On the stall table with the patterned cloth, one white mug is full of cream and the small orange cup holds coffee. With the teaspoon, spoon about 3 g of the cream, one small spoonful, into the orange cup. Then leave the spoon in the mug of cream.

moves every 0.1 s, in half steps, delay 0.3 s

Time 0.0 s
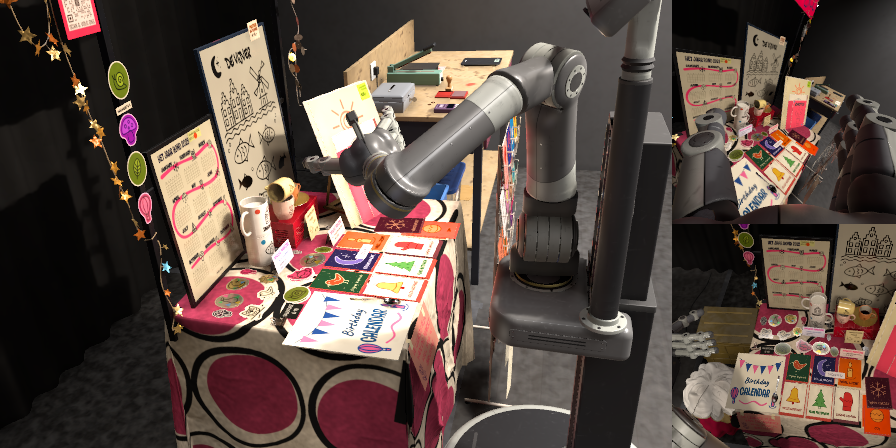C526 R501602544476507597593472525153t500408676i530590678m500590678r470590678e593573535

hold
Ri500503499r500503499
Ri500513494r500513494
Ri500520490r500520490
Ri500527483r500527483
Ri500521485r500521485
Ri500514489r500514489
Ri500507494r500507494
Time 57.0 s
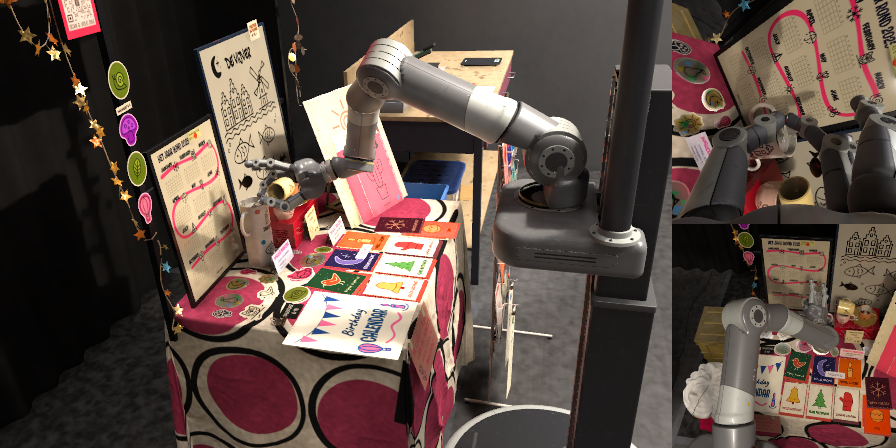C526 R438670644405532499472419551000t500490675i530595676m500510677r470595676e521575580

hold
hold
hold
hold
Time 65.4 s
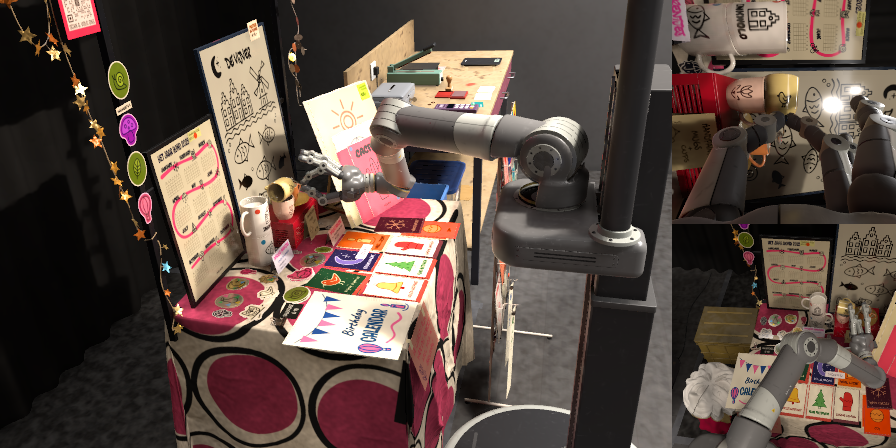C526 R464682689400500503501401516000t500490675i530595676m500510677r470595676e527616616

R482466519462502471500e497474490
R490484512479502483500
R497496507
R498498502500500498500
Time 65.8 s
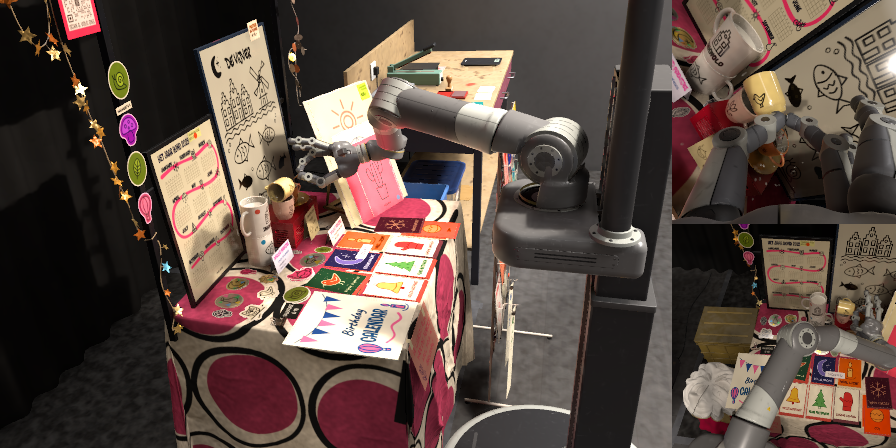C526 R461672695403525496478425562000t500490675i530595676m500510677r470595676e527603614

hold
hold
hold
hold
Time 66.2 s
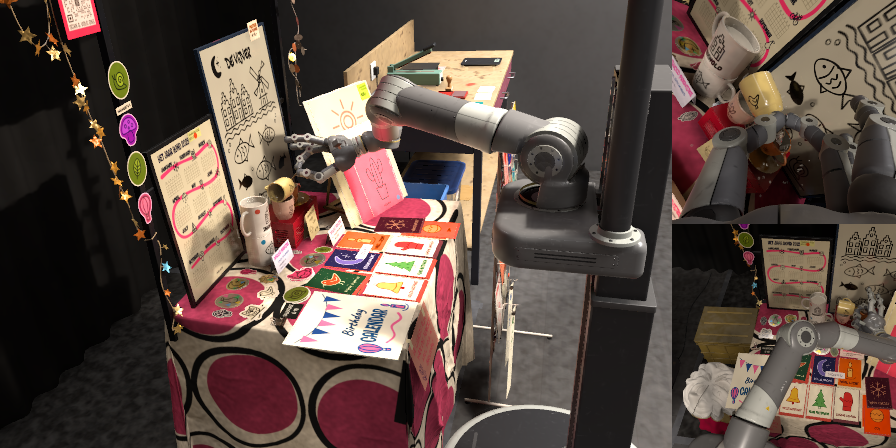C526 R460671696405531495474430567000t500490675i530595676m500510677r470595676e528601614

hold
R503490495507498503500
R505480493515496508500
R507470489522496511500
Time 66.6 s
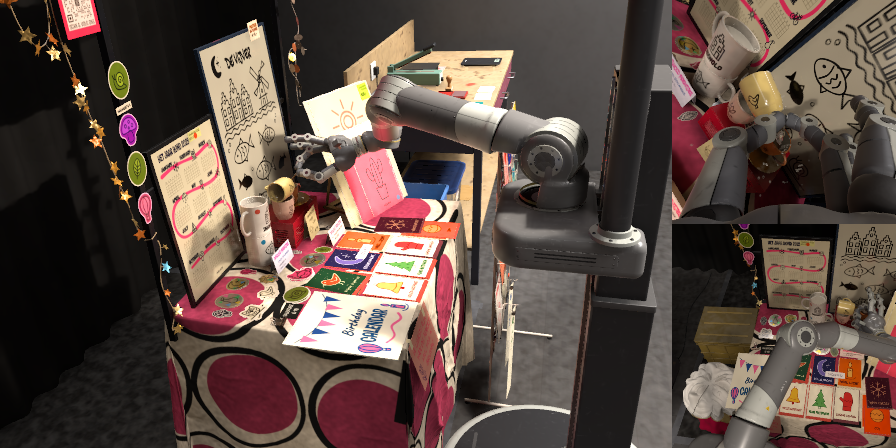C526 R461672696405531495474430567000t500490675i530595676m500510677r470595676e527601614

R508464485526494512500
R502458473528494510500
R494456460523498507500e480470458
R481456440516500502500
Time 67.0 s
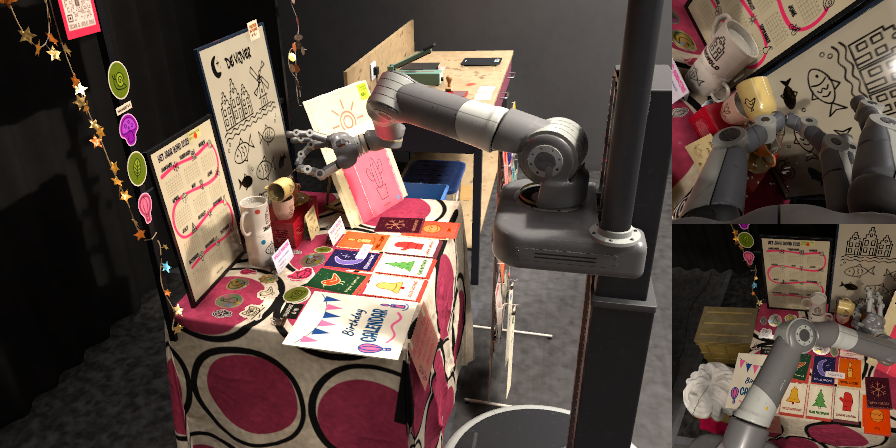C526 R462667694403525496477421556000t500490675i530595676m500510677r470595676e527599612

R469458424510504499500
R464462414506504497500e470452403
R461468411501504494500e474460401
R457482411497502494500e480470406
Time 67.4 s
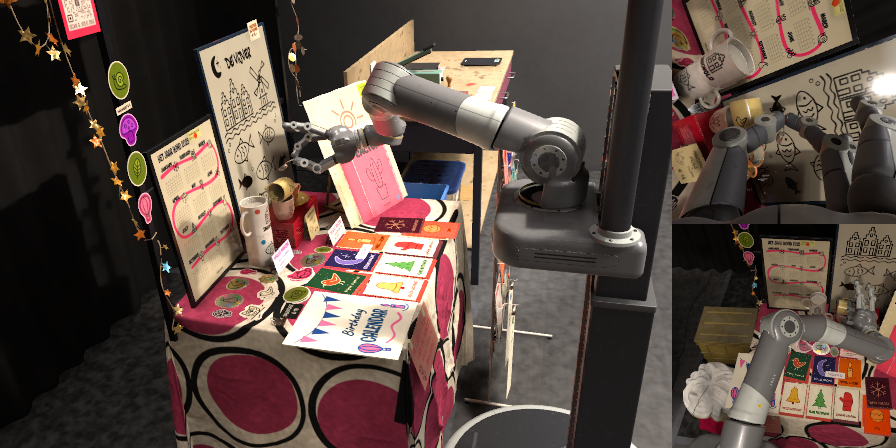C526 R459657684403522499480412543000t500490675i530595676m500510677r470595676e523591603

R455496411495500495500e486478413
R453502412493500493500e488484419
R453506412491500493500e491488423
R459510423489500493500e495494436
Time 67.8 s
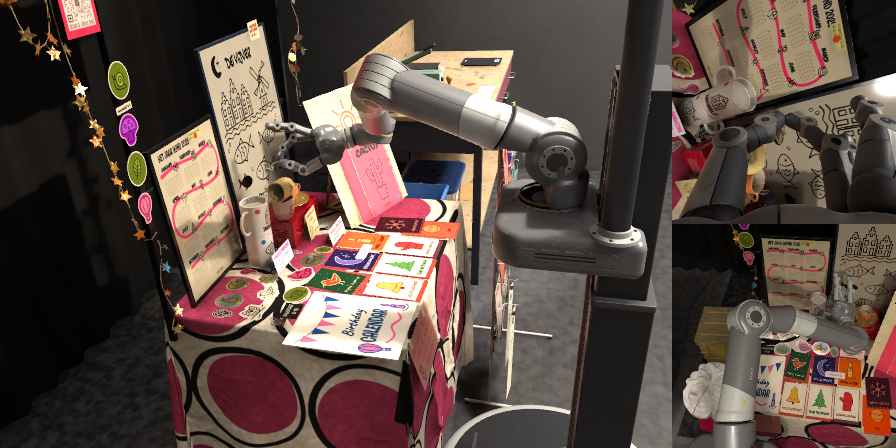C526 R451652664403526502477413543000t500490675i530595676m500510677r470595676e518582581

R467514442489500493500e497498454
R477522469487500492500e497504482
R485528492484500490500e495510505
R491534507482498488500e495514521
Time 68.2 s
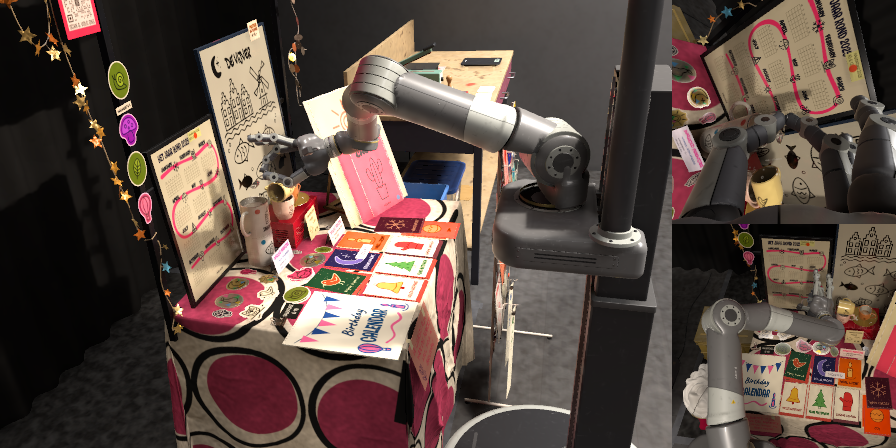C526 R441654646405531500473417550000t500490675i530595676m500510677r470595676e516579565

R493536511482498488500e496516527
R493532511484500490500e495518523
R493526509486500490500
R495522507489500492500
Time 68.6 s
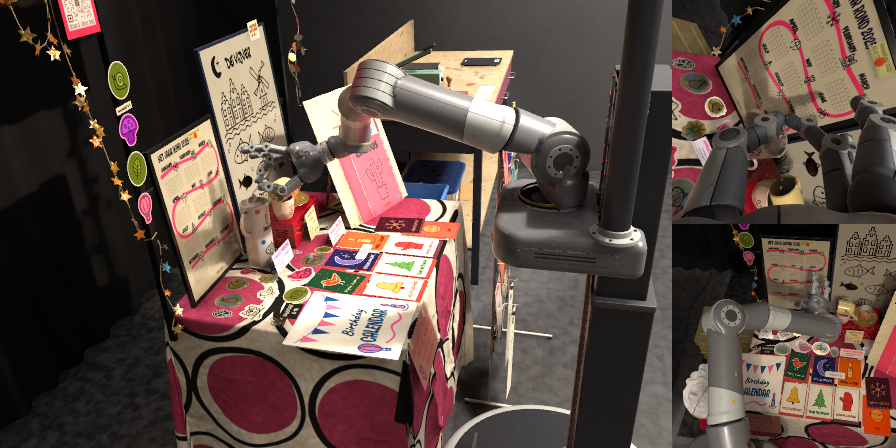C526 R438660645408538495467427559000t500490675i530595676m500510677r470595676e515581564

R497518508491500493500
R497516507491500493500
R497516507491500493500
R497516507491500493500
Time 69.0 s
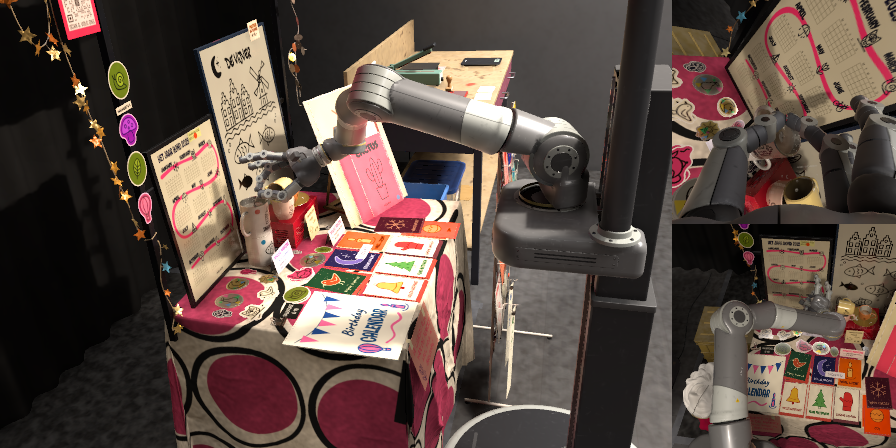C526 R437666646411544491462435566000t500490675i530595676m500510677r470595676e514584569

R497514505489500493500
R499514504491502493500
R499514506493502495500
R498508502495500497500t500514493m500474486
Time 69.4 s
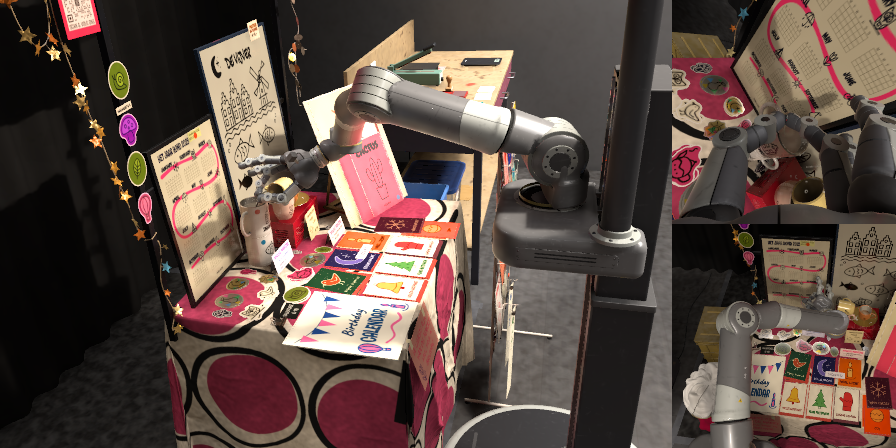C526 R436670648413548488459443571000t500490675i530595676m500510677r470595676e514586573

hold
hold
hold
hold
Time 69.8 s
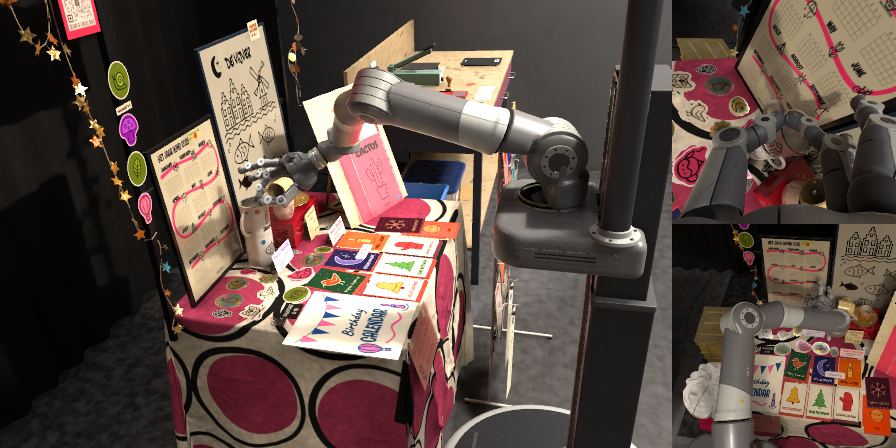C526 R435672648415550486457448574000t500490675i530595676m500510677r470595676e514588576

R500500502
hold
R500500500
hold
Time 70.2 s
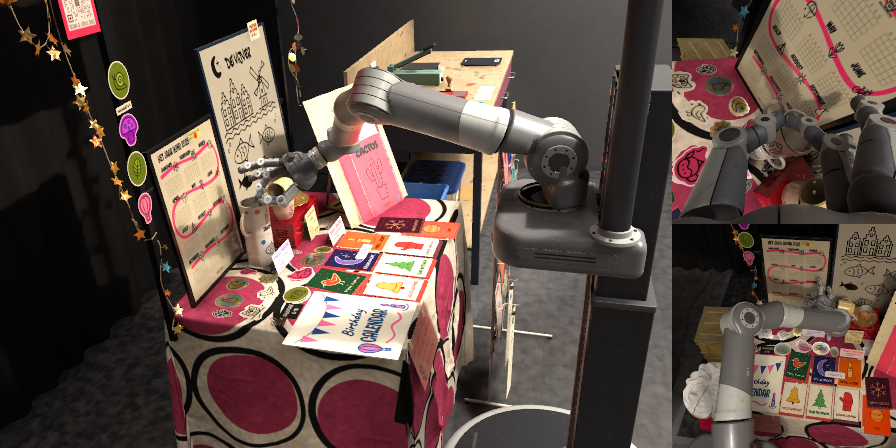C526 R435672648415550486457448574000t500490675i530595676m500510677r470595676e514587576

hold
hold
hold
hold
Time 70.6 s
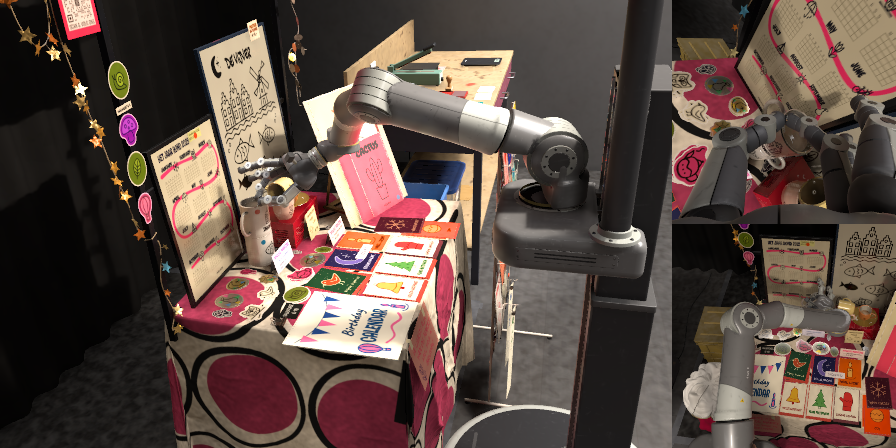C526 R435672649415550486457448574000t500490675i530595676m500510677r470595676e514588576

hold
hold
hold
hold
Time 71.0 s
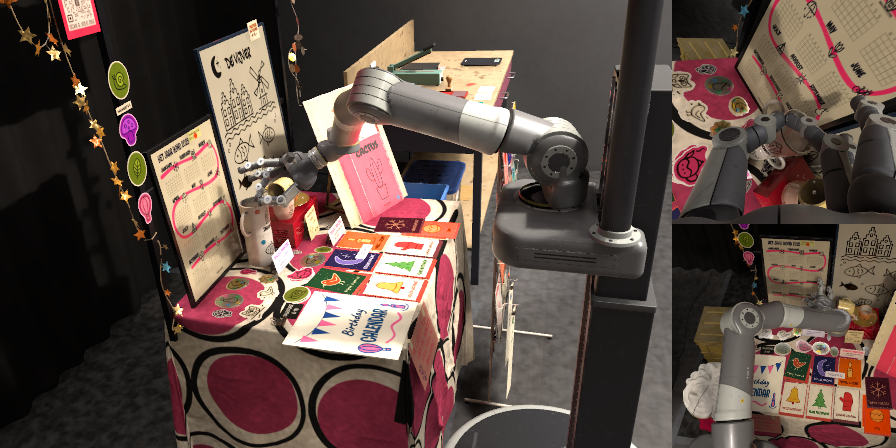C526 R435672649415550486457448574000t500490675i530595676m500510677r470595676e514588576

hold
hold
hold
hold
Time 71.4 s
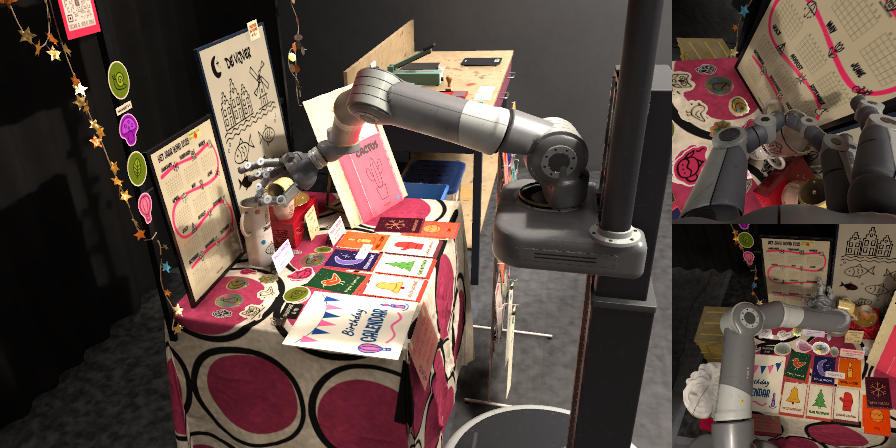C526 R435672649415550486457448574000t500490675i530595676m500510677r470595676e514588576

hold
hold
hold
hold
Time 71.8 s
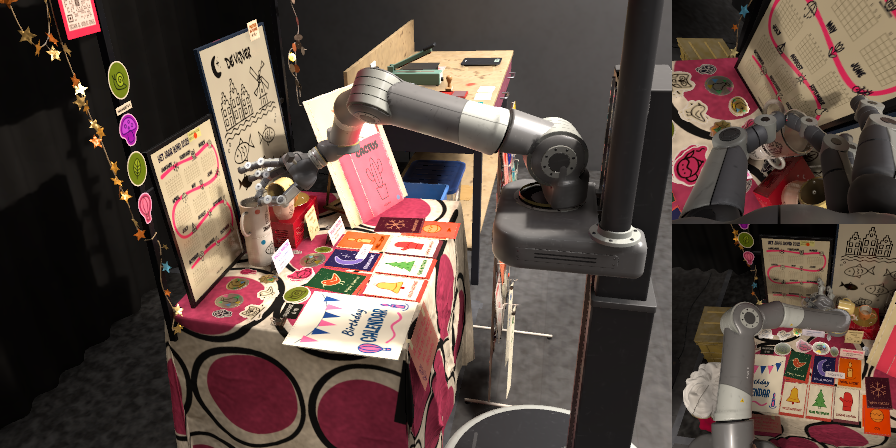C526 R435672649415550486457448574000t500490675i530595676m500510677r470595676e514588576

hold
hold
Rt500510495m500482491
Rt500503499m500494498
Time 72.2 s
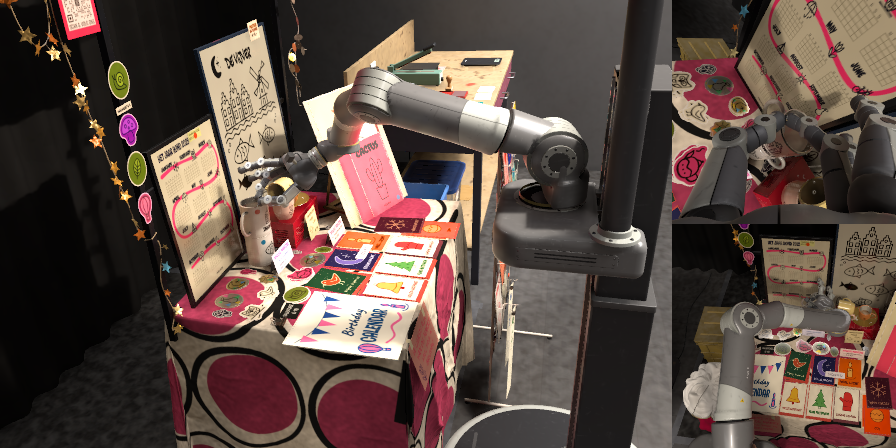C526 R435672649415550486457448574000t500490675i530595676m500510677r470595676e514588576

Rt500499500m500501500
Rt500498500m500502500
Rt500497500m500503500
Rt500495500i500502499m500504500r500502499
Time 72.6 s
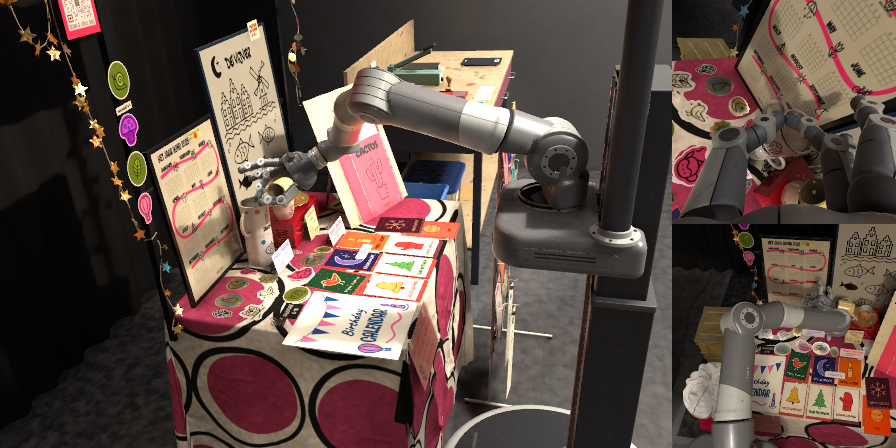C526 R435672649415550486457448574000t500489676i530595676m500511678r470595676e514588576

Rt500486500i500515492m500513500r500515492
Rt500485500i500517491m500513500r500520489
Ri500516490m500509500r500520488
Ri500515489r500515489
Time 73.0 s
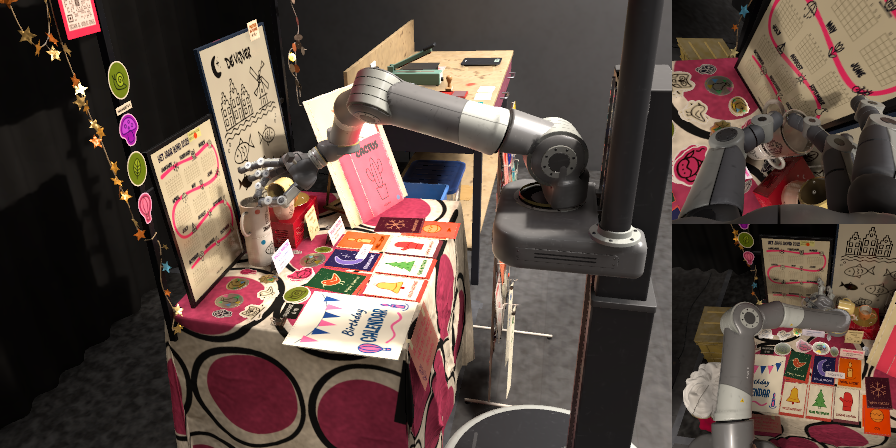C526 R435672649415550486457447574007t500485676i530596675m500515678r470596676e514588576

Ri500513490r500510492
hold
Rr500505496
hold
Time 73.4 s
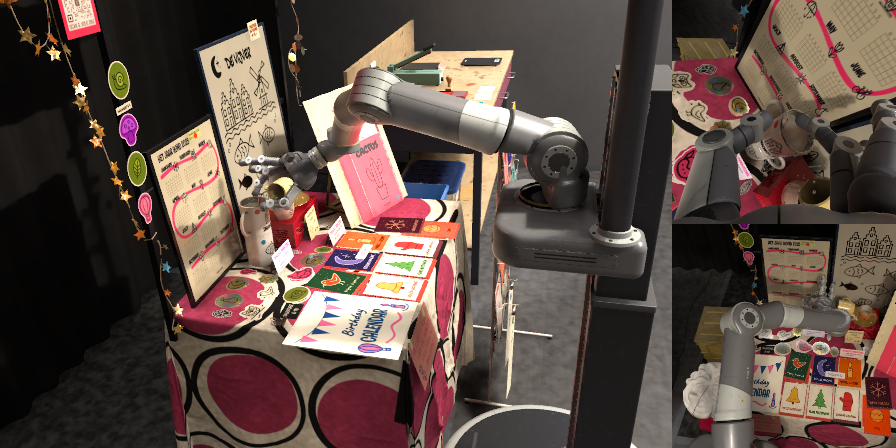C526 R435672649414550486457447574031t500472676i530618662m500526678r470619662e514588576

Ri500501499
Rr500502498
hold
R504498501
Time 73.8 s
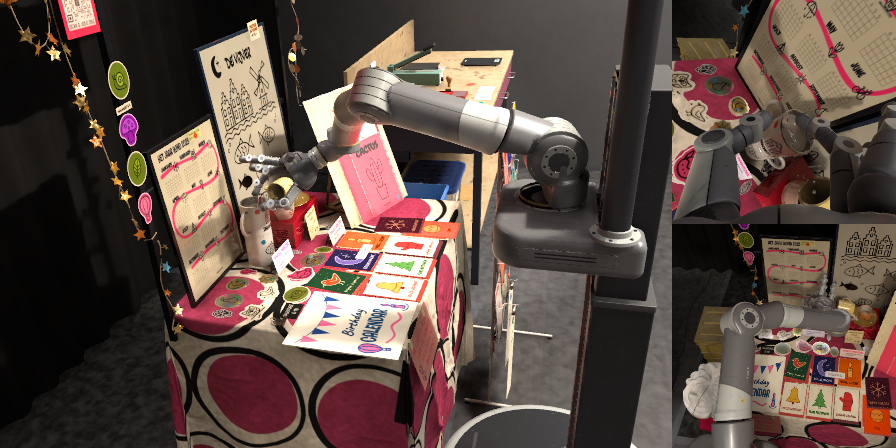C526 R435672649415550486457447574032t500472676i530624658m500526678r470623659e514588576

R521488503
R537478505r500503497e508478499
R549470505e510472499
R555464502e514464498
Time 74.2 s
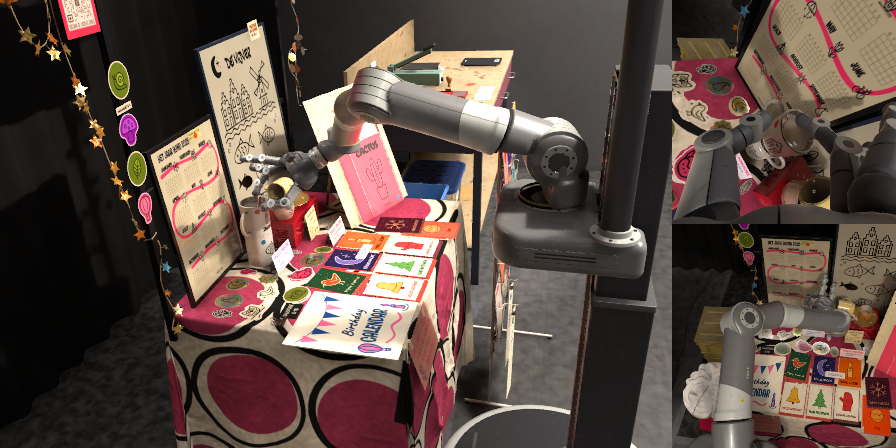C526 R436672649415550486457448573032t500472676i530624657m500526678r470623659e514587576

R564454493e521450493
R572442484e526440486
R578436479e532434481
R574442479e532440483
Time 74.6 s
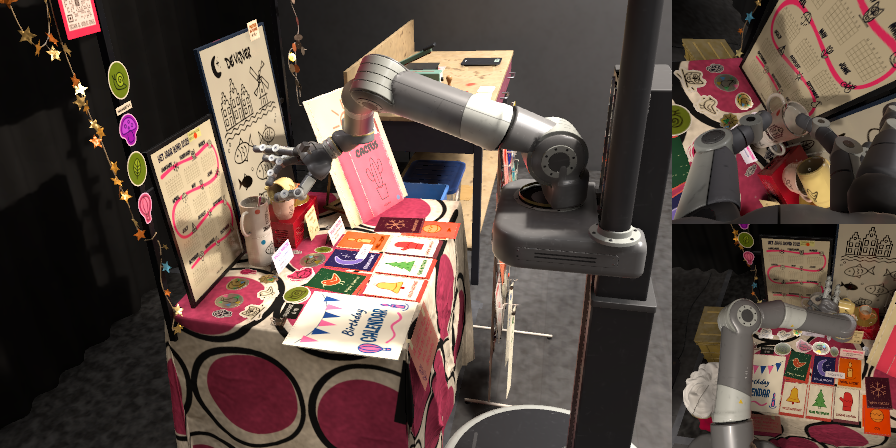C526 R448665649414550486457447574032t500472676i530624657m500526678r470622659e517581575

R558454484e529454488
R539468488e521468493
R520482495e510484499
hold
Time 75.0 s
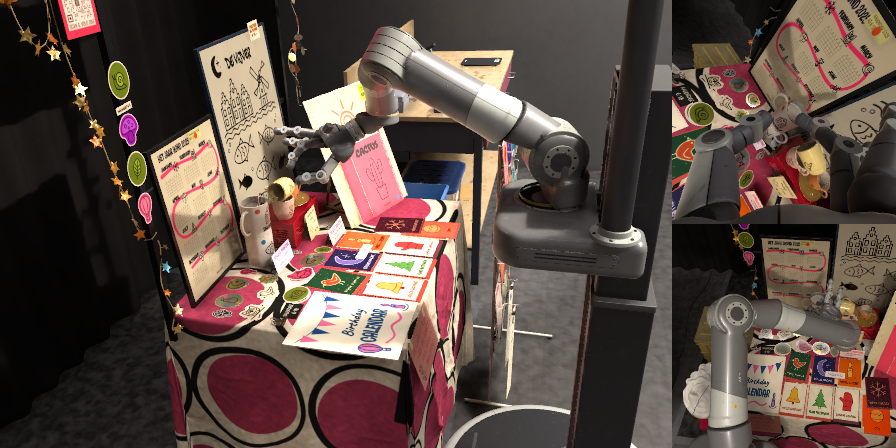C526 R464652645414550487458447574032t500471676i530624657m500526678r470622659e523567571

hold
hold
hold
hold
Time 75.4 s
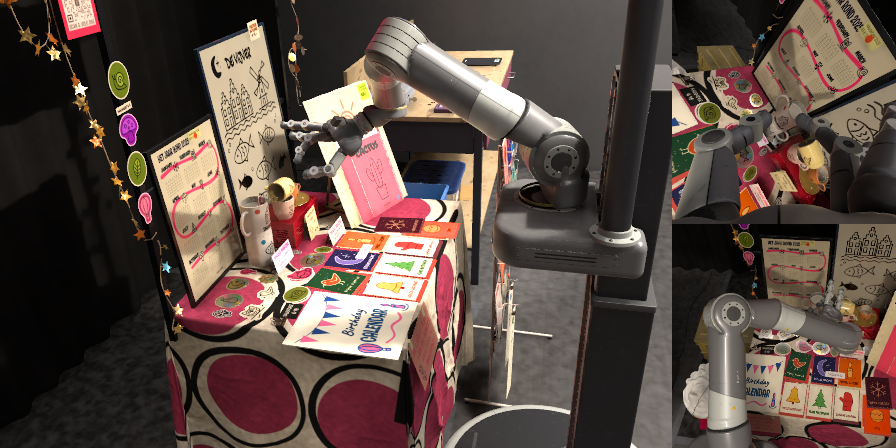C526 R468649644414550486457447574032t500471676i530624657m500526678r470622659e526563570

hold
hold
hold
hold
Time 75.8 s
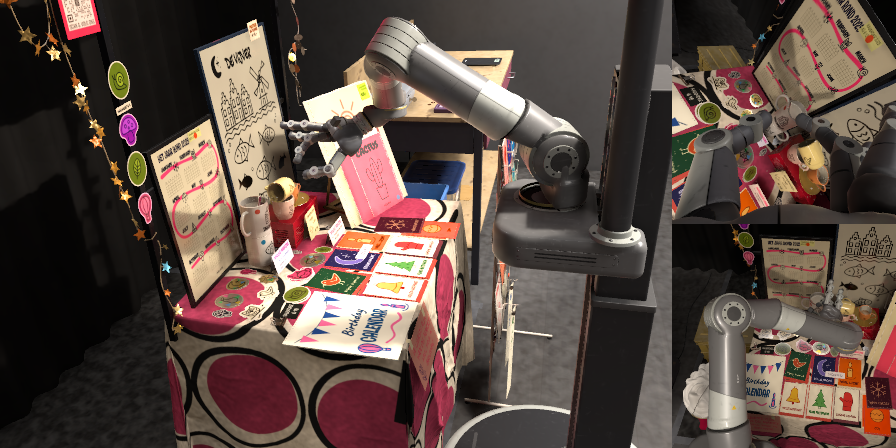C526 R468649644415550486457448573032t500471676i530624657m500526678r470622659e526563570

hold
hold
hold
hold
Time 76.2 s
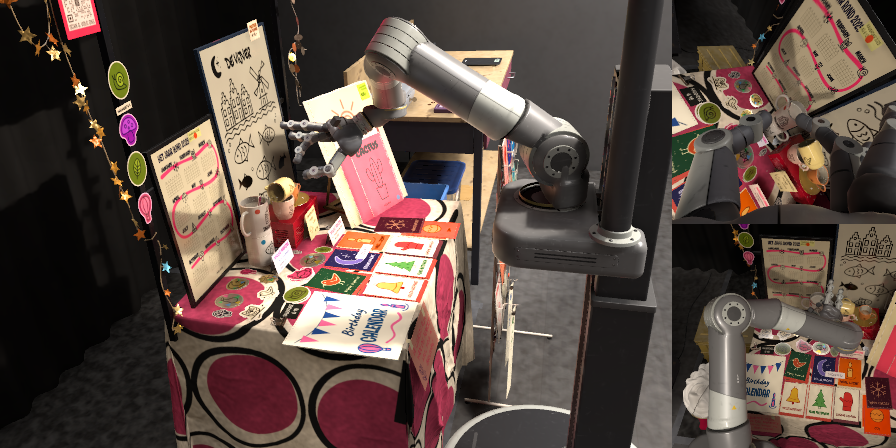C526 R468649644415550486457448573032t500471676i530624657m500526678r470622659e526563570

hold
hold
hold
hold
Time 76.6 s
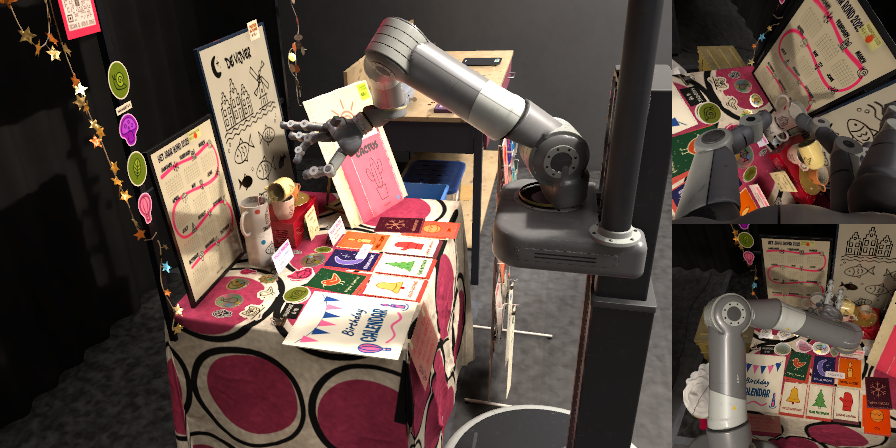C526 R468649644415550486457448574032t500471676i530624657m500526678r470622659e526563570

done
